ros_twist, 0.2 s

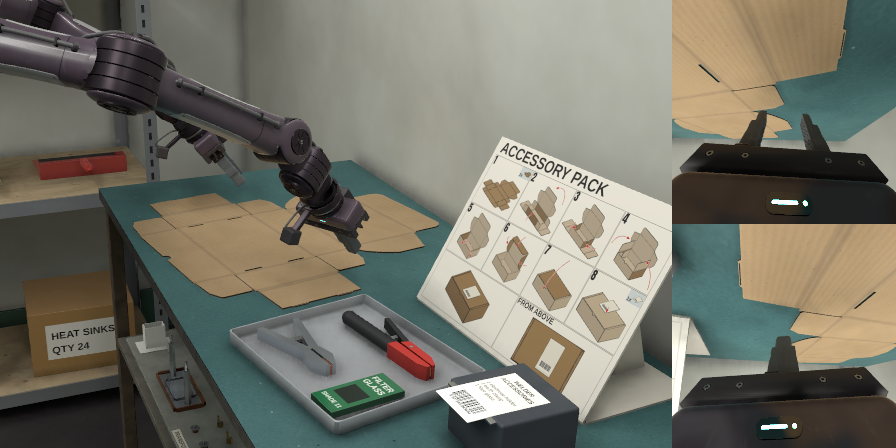R 715 -163 59, 50 36 -79, -58 81 0, 0. L 592 279 60, 61 -4 -79, 7 100 0, 48. Base. Camera 268 -1602 660, 26 90 -35, 96 -27 1

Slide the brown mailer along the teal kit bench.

right_twist: {linear: {x: 0.002, y: 0.001, z: -0.041}, angular: {x: 0.00, y: 0.00, z: 0.00}}
right_gripper: {position: 0.000}
left_twist: {linear: {x: 0.001, y: 0.002, z: -0.040}, angular: {x: -0.02, y: 0.00, z: 0.00}}
left_gripper: {position: 0.016}
cmd_vel: {linear: {x: 0.000, y: 0.000}, angular: {z: 0.00}}
